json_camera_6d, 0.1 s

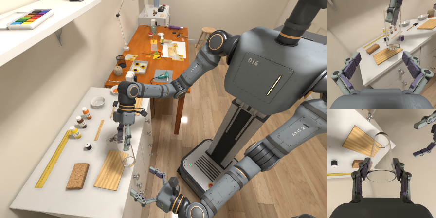R -172 145 626, -15 97 21, 60 26 -76, 62. L -88 272 570, -85 -33 40, 51 -34 79, 106. Camera 743, 2 -67 -74
{"right": {"position": [-0.172, 0.145, 0.626], "rotation": [0.785, -0.014, 0.619, 0.601, 0.259, -0.756], "gripper": 0.062}, "left": {"position": [-0.088, 0.272, 0.570], "rotation": [0.122, -0.880, -0.460, 0.507, -0.343, 0.791], "gripper": 0.106}}

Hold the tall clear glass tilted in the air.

{"right": {"position": [-0.165, 0.182, 0.591], "rotation": [0.779, 0.019, 0.627, 0.617, 0.155, -0.772], "gripper": 0.050}, "left": {"position": [-0.088, 0.272, 0.571], "rotation": [0.125, -0.879, -0.460, 0.508, -0.342, 0.791], "gripper": 0.106}}
